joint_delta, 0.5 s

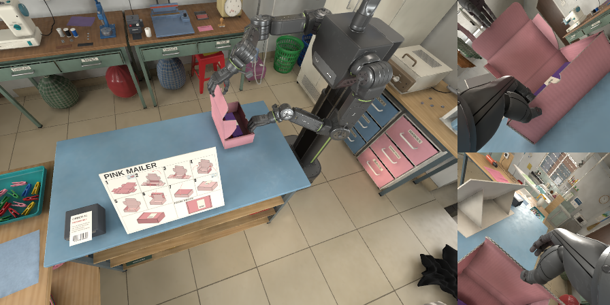R joints 86 11 -78 73 48 -76 58, 655 17 1116, 9 1 -100, 99 8 9, 38, tips 12 14 105, 18 65 105, 4 65 105, -11 65 102, -23 66 92. L joints -4 7 -27 113 -20 -48 27, 487 62 879, 42 -7 -90, -89 12 -43, 0, tips 13 -34 104, 17 -45 105, 3 -43 105, -11 -42 102, -24 -44 91. Torso joints 792. Base. Camera 870 713 1777, -21 -50 -84, -95 30 6

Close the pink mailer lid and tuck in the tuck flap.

R542498463474549521495499t500501500i500500500r500501500l500499500 L499497501490495507504500t500482493i499510496m501506497r501506497l501501500
